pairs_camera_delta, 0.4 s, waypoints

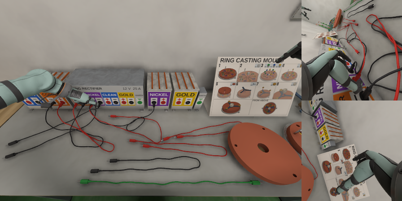R 409 -90 319, 27 59 76, -36 -67 65, 61, tips 13 -11 103, 13 89 104, 5 37 63. L -306 22 580, 0 42 91, -100 -8 3, 42, tips 12 -2 98, 12 -77 100, 5 -37 62. Base. Head 0 34. Camera 509, 0 -70 -72

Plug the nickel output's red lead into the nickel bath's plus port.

R: position x=+0 y=+0 z=+0 grip=-1 thumb thumb_x=+0 thumb_y=+0 thumb_z=+0 index index_x=+0 index_y=+0 index_z=+0 middle middle_x=+0 middle_y=+0 middle_z=+1 | L: position x=+9 y=+9 z=-23 rotation rx=-0.1 ry=+0.1 rz=+0.0 grip=+1 thumb thumb_x=+0 thumb_y=+0 thumb_z=+0 index index_x=+0 index_y=+1 index_z=-1 middle middle_x=+0 middle_y=+0 middle_z=-1
